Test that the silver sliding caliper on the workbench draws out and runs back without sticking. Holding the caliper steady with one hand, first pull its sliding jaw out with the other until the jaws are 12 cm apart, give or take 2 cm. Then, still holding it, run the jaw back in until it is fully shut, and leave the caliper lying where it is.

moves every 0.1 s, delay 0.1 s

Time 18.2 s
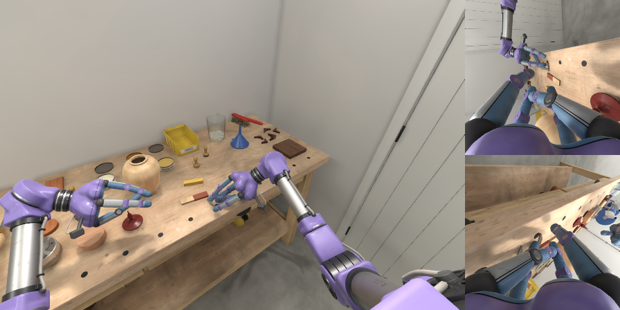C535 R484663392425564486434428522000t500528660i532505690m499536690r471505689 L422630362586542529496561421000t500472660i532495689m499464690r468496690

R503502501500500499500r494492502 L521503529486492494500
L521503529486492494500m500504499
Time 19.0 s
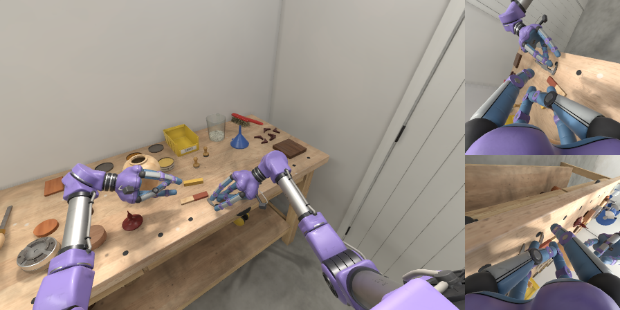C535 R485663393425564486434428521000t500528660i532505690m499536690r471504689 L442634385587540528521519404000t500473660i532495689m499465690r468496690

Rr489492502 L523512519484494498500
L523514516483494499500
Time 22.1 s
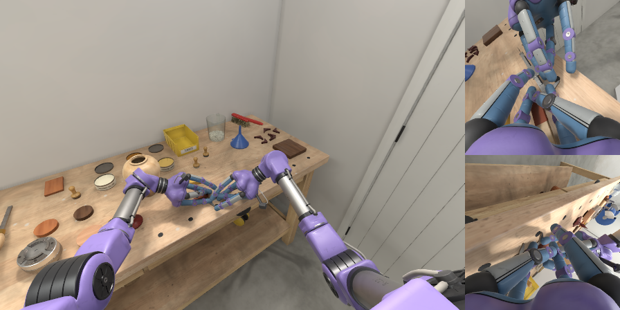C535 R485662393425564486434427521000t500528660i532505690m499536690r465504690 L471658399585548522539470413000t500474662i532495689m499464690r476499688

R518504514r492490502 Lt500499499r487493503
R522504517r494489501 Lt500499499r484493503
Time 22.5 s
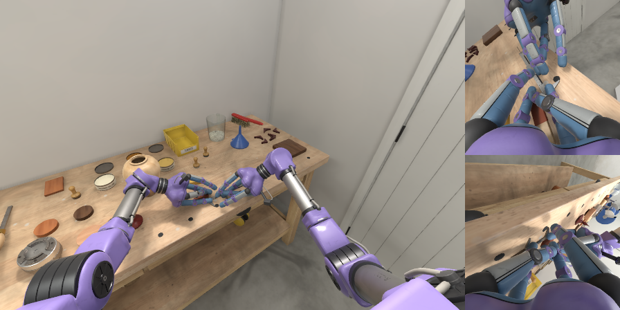C535 R491662398424564486435427521000t500528660i532505690m499536690r465505690 L471659399585547522539470413000t500473661i532495689m499464691r478498687

R523503515r493489501 Lt500498498r478492504
R519503512r493489501 Lr474492505
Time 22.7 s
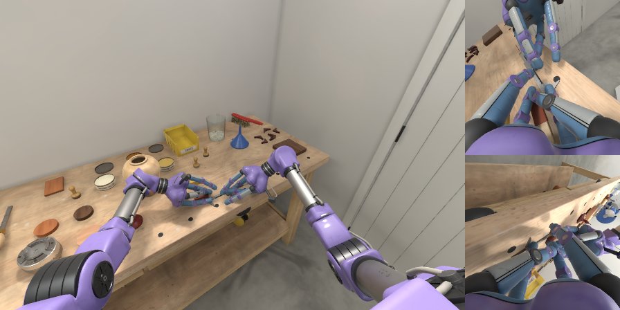C535 R496662401424564486435427521000t500528660i532505690m499536690r466505690 L471658399585547522539470413000t500473661i532495689m499464691r477498687

R514503508r494489501 Lt500499499m500503499r473491505
R507502504r494489501 Lt500499499r472491505
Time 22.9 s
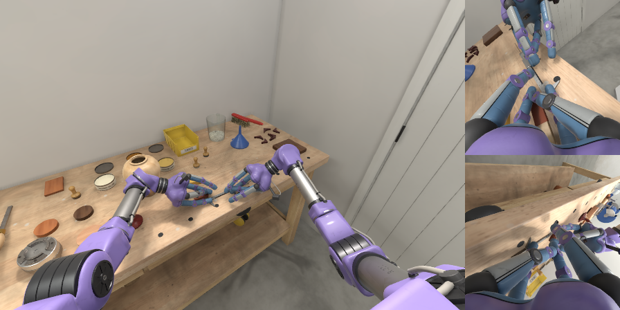C535 R500662404425564486434427521000t500528660i532505690m499536690r467504690 L471658400585547522539470413000t500473661i532495689m499464691r476498687

R499497499 Lr472491504
R495491496r495489501
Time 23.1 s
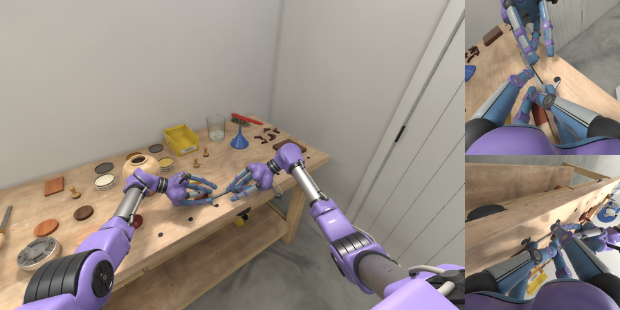C535 R501662405425564486434427521000t500528660i532505690m499536690r466504690 L471658400585547522539470413000t500473661i532495689m499464690r475498688

R496487497 L500506499t500500499m500501499r472490504
R498487499r501499500 L500505499r470490505
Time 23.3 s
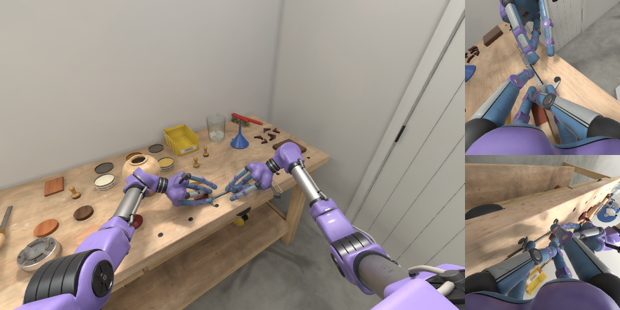C535 R500660404425565486434428521000t500528660i532505690m499536690r462496691 L471658400585547522539470413000t500473661i532495689m499465690r474498687

R499492500r506508499 Lr470489505
Rr506510499 L499506499t500499499m500502500r470489504
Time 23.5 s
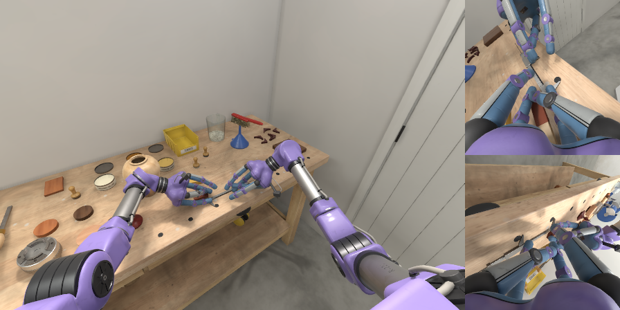C535 R500657403425565486434428521000t500528660i532505690m499536690r461493691 L471657400585547522539470413000t500473661i532495689m499465689r473498688

R500500501r505508499 Lt500498499m500503500r470490503
L499506498r471490503
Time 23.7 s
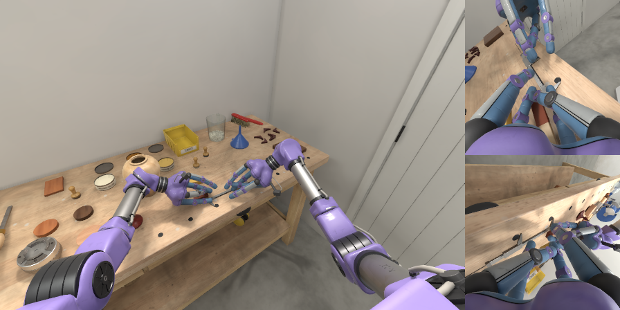C535 R500656403425565486434428522000t500528660i532505690m499536690r465500690 L471657400585547522539470413000t500473660i532495689m499465689r472497689

Lm500500501r475489503
L498506499t500499499m500502500
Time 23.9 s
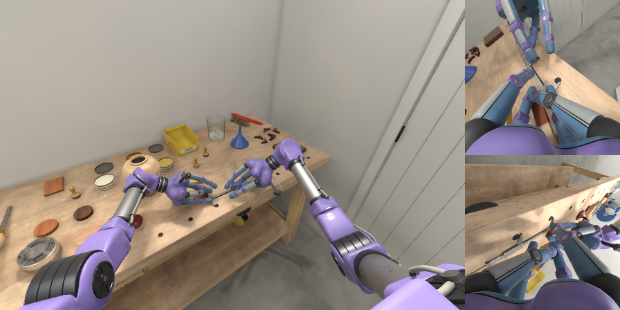C535 R500656403425565486434428522000t500528660i532505690m499536690r467503690 L471657400586547522539470413000t500473661i532495689m499465690r471497689

L498505500r472491503
Lr468491503
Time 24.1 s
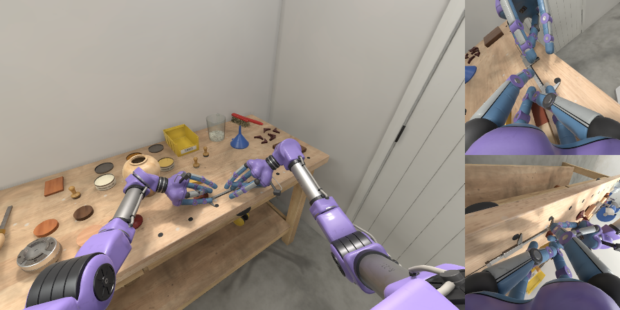C535 R500656403425565486434428522000t500528660i532505690m499536690r467503690 L471657399586547522539470413000t500473661i532495689m499463691r472496689

R501500501 Lt500499499m500504499r468491503
R505500503 L498506499r468491502
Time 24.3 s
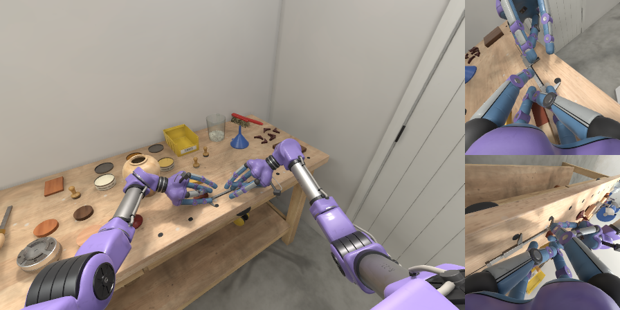C535 R500656403425565486434428522000t500528660i532505690m499536690r467503690 L471657400586547522539470413000t500473661i532495689m499464690r470496689

R511500506 L498506499r467491502
R517501509 L498506499
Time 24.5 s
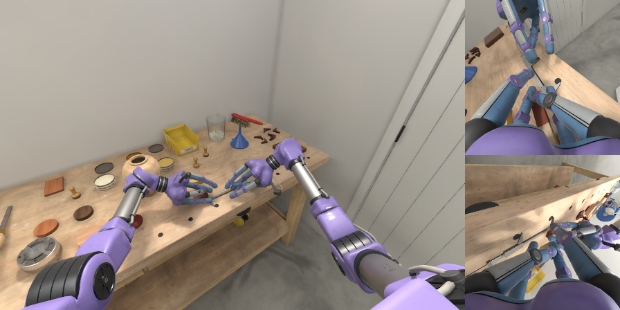C535 R501656404425565486434428522000t500528660i532505690m499536690r467504690 L471656400586547522539470413000t500473661i532495689m499465690r469496690

R521503511 L498506499r467492502
R521508511
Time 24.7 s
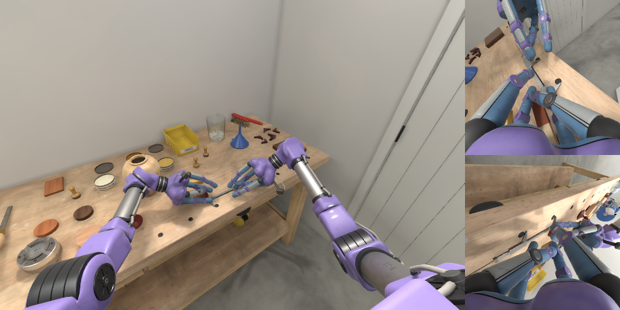C535 R504656405425565486434428522000t500528660i532505690m499536690r467504690 L471656400586546522539470413000t500473661i532495689m499465690r468496690

R514512507 L498506498r467492501
R501515500 Lr467493501
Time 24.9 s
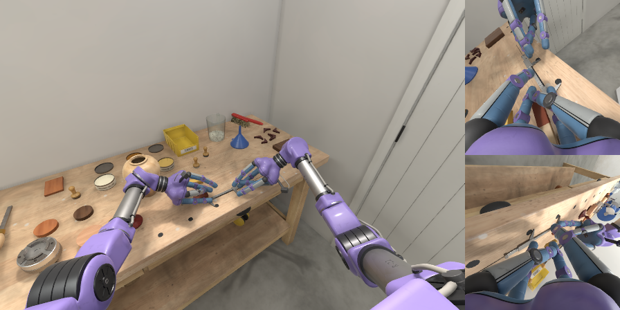C535 R509658408425565485434428522000t500528660i532505690m499536690r467504690 L471656400586546523539470413000t500473661i532495689m499465690r467495690

R490514494 L497506499
R486509492 Lr469494501
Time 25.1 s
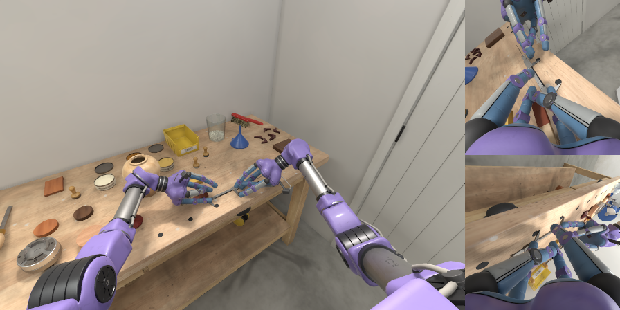C535 R509661408425564485434428522000t500528660i532505690m499536690r467504690 L472656400586546523539470413000t500473661i532495689m499465690r467495690

R485503491 L497506498m500502499
R480502487r499497500 Lr471494501
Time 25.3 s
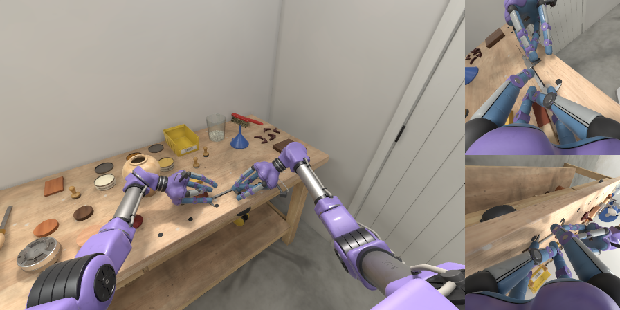C535 R507662407425565486434428522000t500528660i532505690m499536690r469506689 L471655400586546523539470413000t500473661i532495689m499465690r466495691

R475502485 Lr473495501
R473502484r499496500 L499506499t500501501r475495500
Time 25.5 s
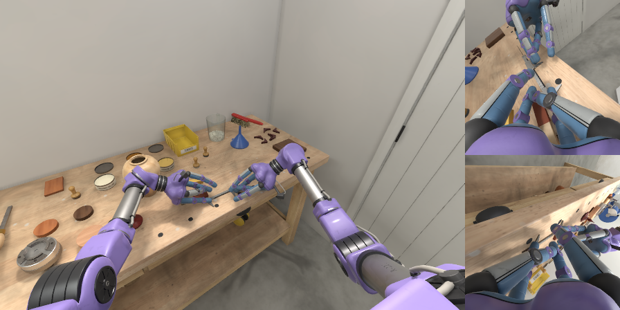C535 R503662404425565486434428521000t500528660i532505690m499536690r468506690 L471655400585547523539471413000t500473661i532495689m499465690r465495691

R473502483 Lr476496500
R473502483r499496500 L500505499r477496500
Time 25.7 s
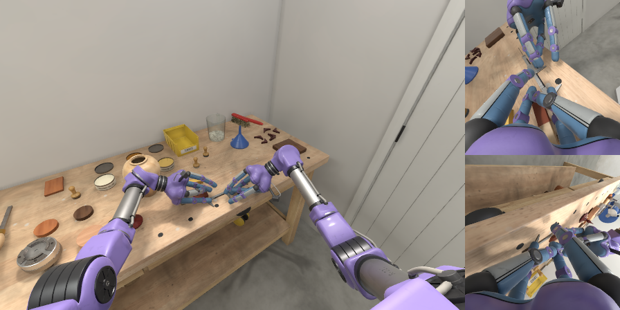C535 R498662401425565486434428521000t500528660i532505690m499536690r468505689 L471655400585547523539470413000t500473661i532495689m499465690r465495691

R473502484 Lt500498499m500502500r484496500
R475502486r500495500 Lr481496501
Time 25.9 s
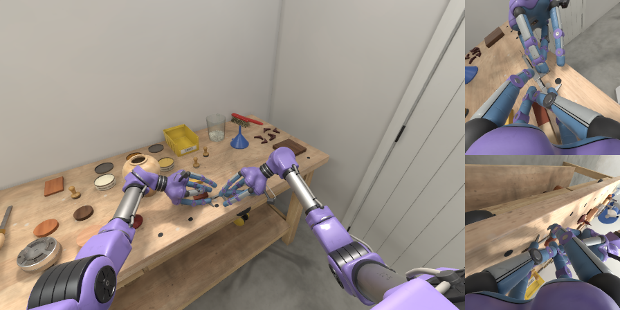C535 R492662397425565487434428521000t500528660i532505690m499536690r468505689 L471655400585547522539470413000t500474662i532495689m499465690r464495688

R479502487r501495500 Lr482497502
R483502489r500495501 Lt500498498m500502500r482497503
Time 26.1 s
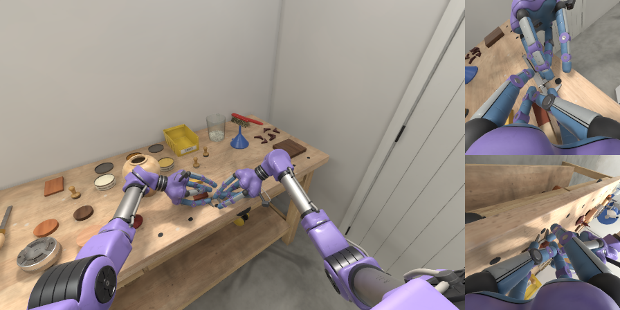C535 R487662395425565487434428521000t500528660i532505690m499536690r468505689 L471655400585547522539470413000t500473661i532495689m499465690r464495687

R487503492r501496500 Lt500497497r484498504
R490503494r499496501 Lt500498498m500503500
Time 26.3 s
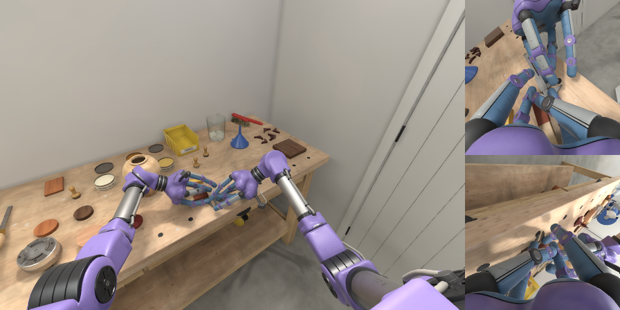C535 R484662392425565487434428521000t500528660i532505690m499536690r469504689 L471655400585547522539470413000t500473661i532495689m499464690r463495687

R493503496 Lt500497498m500505499r485498504
Lm500505499
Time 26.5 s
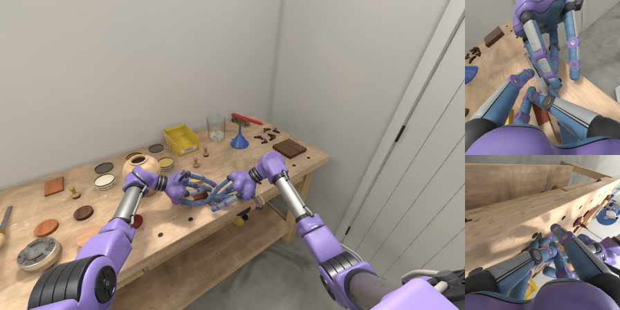C535 R482662391425565487434428521000t500528660i532505690m499536690r469504689 L471655400585548522539470413000t500472661i532495689m499463691r464495688

R500503500r497497501 Lm500504499r486498503
R506499503 Lm500504499r486499503
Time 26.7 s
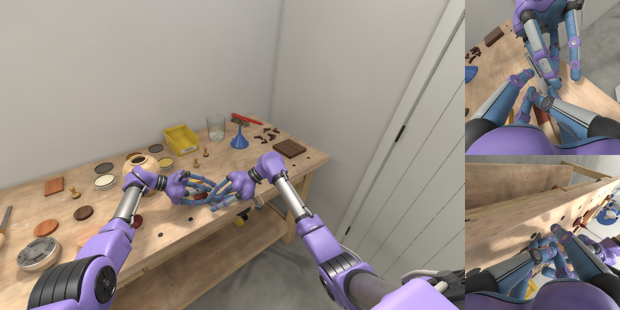C535 R482662391425565487434428521000t500528660i532505690m499536690r469503690 L471655400585548522540471413000t500472661i532495689m499464691r464495689

R510493506r498497500 Lt500499499r486499503
R510485506r497498500 Lr487499503
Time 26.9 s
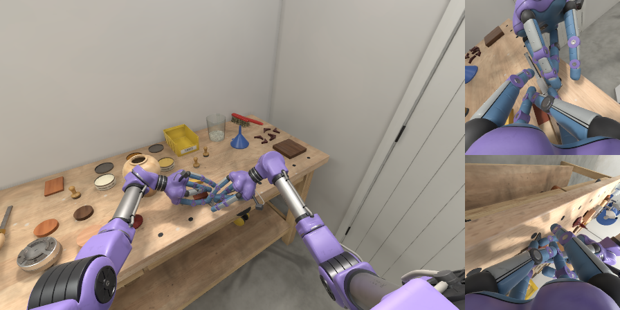C535 R483662391425565486434428521000t500528660i532505690m499536690r469503690 L471655400585548522540470413000t500472661i532495689m499463691r464496689

R506484504r497502500 L501505498t500499498
R502490502r500503500 Lt500498498m500503499r487499503
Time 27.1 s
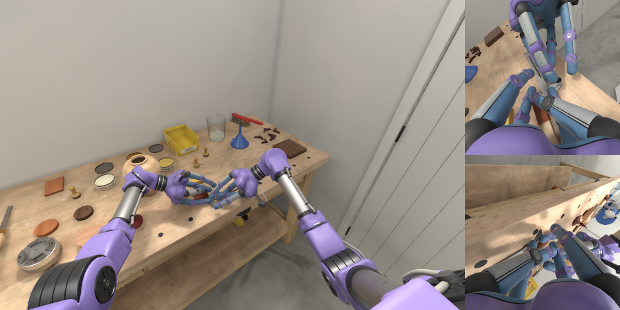C535 R485659393425565486434428522000t500528660i532505690m499536690r468500690 L471655400585548522540471413000t500473661i532495689m499464690r465496689

Lr488499503
Lt500500499r488499503
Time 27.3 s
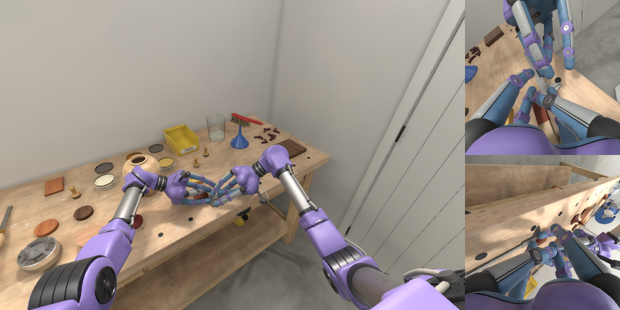C535 R485656393425565486434428522000t500528660i532505690m499536690r466502690 L471656399585548522540471413000t500473661i532495689m499464690r466496689

Lt500499499m500501500
L501503499t500500499r488500502
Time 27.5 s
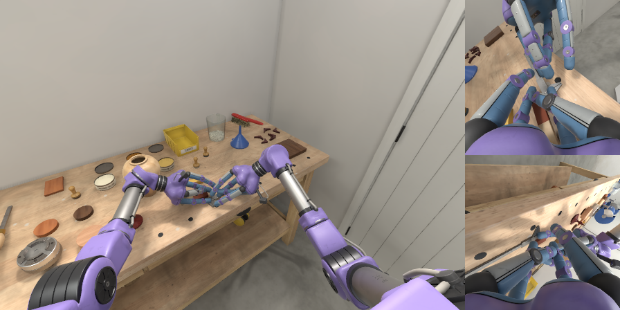C535 R485656393425565486434428522000t500528660i532505690m499536690r467503690 L471656399585548522539471413000t500473661i532495689m499465690r467496690

L500499499t500495495r491500501
L499498498t500496496m500502499r492500501
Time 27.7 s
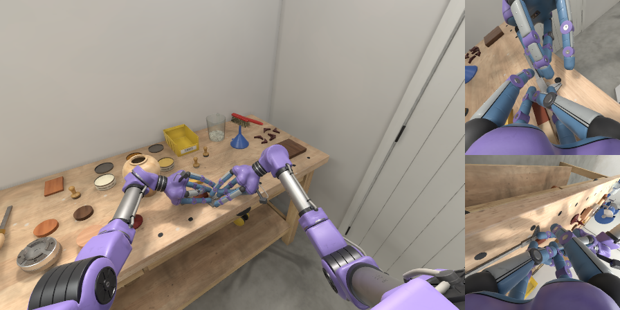C535 R485656393425565486434428522000t500528660i532505690m499536690r468503690 L471656399585548522539471413000t500473661i532495689m499464690r467496690

R501500500 L498500496t500494495m500503499r490500501
L497503496m500502499r490500502
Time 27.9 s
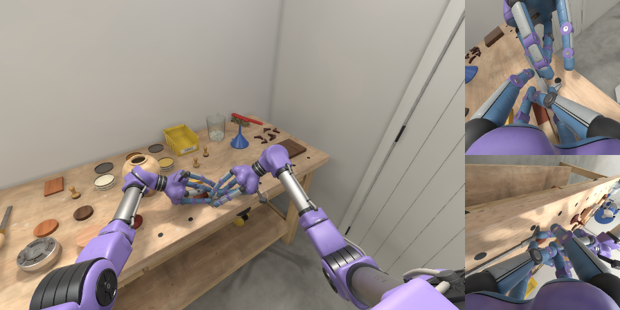C535 R485656393425565486434428522000t500528660i532505690m499536690r468503690 L470655399585548522540470413000t500472659i532495689m499464690r464496691

L498506497t500499500r492500501
L499507499t500500499m500504499r492500502
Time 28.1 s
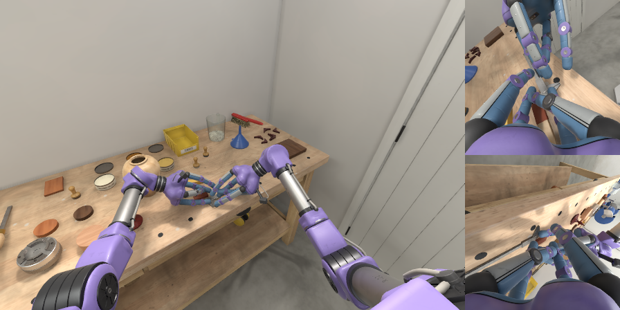C535 R485656393425565486434428522000t500528660i532505690m499536690r468503690 L470655398585547522539470413000t500471659i532495689m499464690r465496690

Lt500500499
L500504500t500500499m500504500r489499502
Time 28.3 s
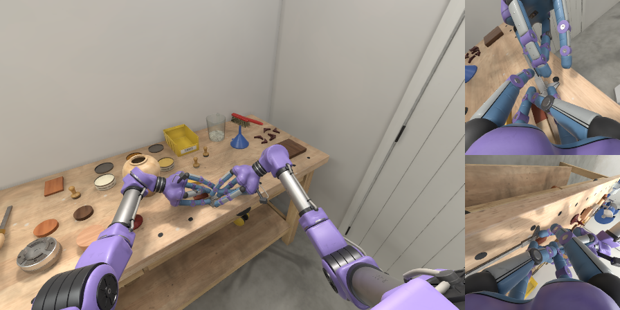C535 R485656393425565486434428522000t500528660i532505690m499536690r468503690 L470656398585547522539470413000t500471660i532495689m499464690r468497690

Lt500501502
Lt500503503r487498502
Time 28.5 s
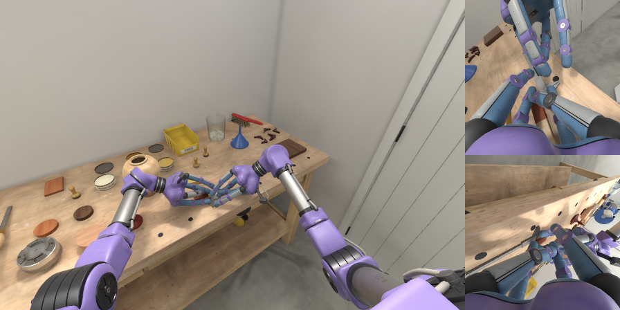C535 R485656393425565486434428522000t500528660i532505690m499536690r468503690 L470656398585548522539470413000t500472660i532495689m499465690r469498690

L501503499t500501501m500503499r487498502
Lt500498498r487497502
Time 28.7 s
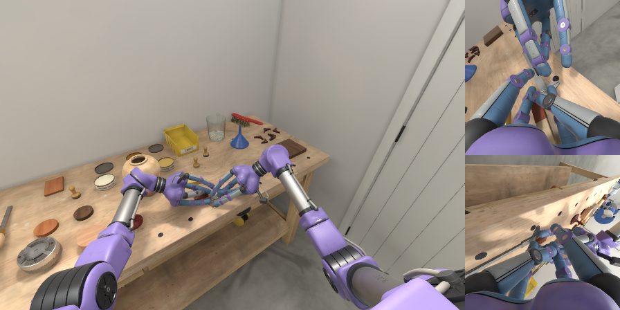C535 R485656393425565486434428522000t500528660i532505690m499536690r468503690 L470657398585548522539470413000t500473661i532495689m499464690r469498689

Lt500496497m500503499
R499502500 Lt500496497m500502500
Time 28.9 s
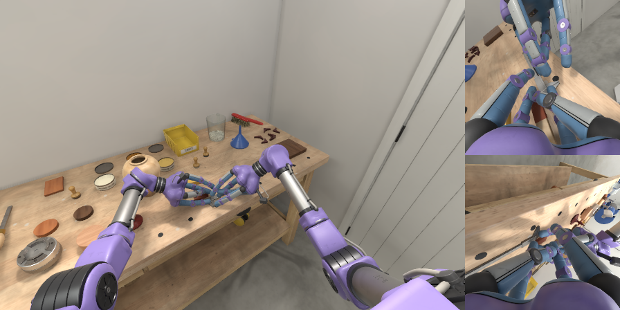C535 R485656393425565486434428522000t500528660i532505690m499536690r468503690 L470657398585548522539470413000t500473661i532495689m499465690r469498689

R499504500 L501504499t500499499m500502500
R499508499 Lm500502500r487497503
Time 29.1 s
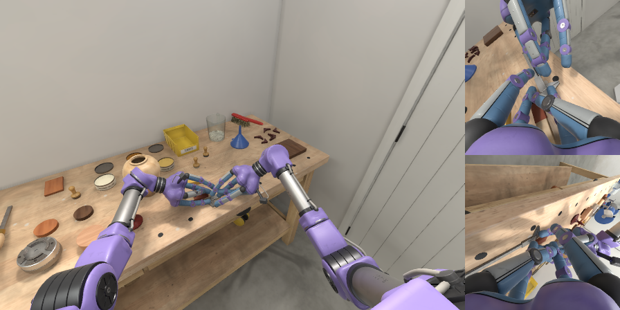C535 R485657393425565486434428522000t500528660i532505690m499536690r468503690 L470657398585548522539470413000t500472660i532495689m499464690r469498689

R499512499
R497514498 L501504500t500499498m500504499r485496503
